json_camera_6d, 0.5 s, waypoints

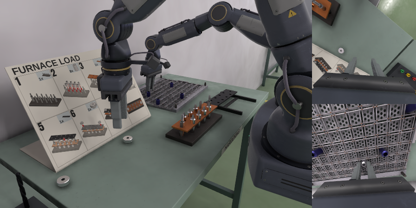R -32 -79 1189, -11 88 46, -59 32 -75, 17. L -90 37 611, 1 92 39, -13 39 -91, 44. Base. Camera 418, -1 -92 -39
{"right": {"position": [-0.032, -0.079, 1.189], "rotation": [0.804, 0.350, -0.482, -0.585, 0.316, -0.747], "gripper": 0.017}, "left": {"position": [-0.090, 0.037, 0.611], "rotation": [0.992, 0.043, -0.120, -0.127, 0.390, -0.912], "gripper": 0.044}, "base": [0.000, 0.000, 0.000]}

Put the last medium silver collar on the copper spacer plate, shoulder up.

{"right": {"position": [-0.028, -0.109, 1.171], "rotation": [0.804, 0.350, -0.482, -0.585, 0.316, -0.747], "gripper": 0.000}, "left": {"position": [-0.091, 0.037, 0.612], "rotation": [0.992, 0.043, -0.120, -0.127, 0.391, -0.912], "gripper": 0.044}, "base": [0.000, 0.000, 0.000]}
